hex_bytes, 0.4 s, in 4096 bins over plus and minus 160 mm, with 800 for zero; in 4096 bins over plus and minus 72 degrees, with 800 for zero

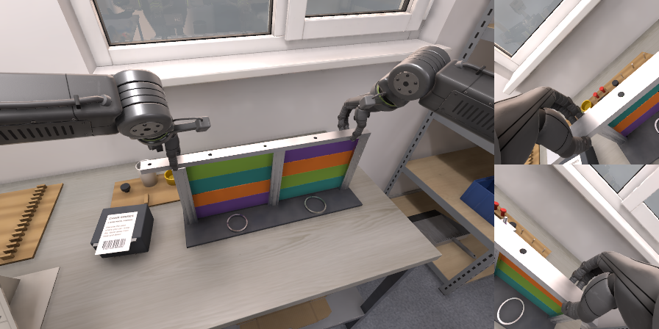R 248 330 492, -1 100 -1, -27 1 96, 23, tips 12 19 104, 20 55 106, 5 55 105, -8 36 47, -18 35 42. L -153 327 384, 0 100 -1, 26 -1 -96, 23, tips 12 -20 104, 20 -55 105, 5 -56 105, -9 -35 47, -18 -35 42. Base. Head -15 41. Camera 604, 0 66 75, 100 0 0

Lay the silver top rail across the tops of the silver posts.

64496C86A800800800E5D8008008008008008008008008008008008008008008009C0692872800800800E6A800800800800800800800800800800800800800800800800800800800800
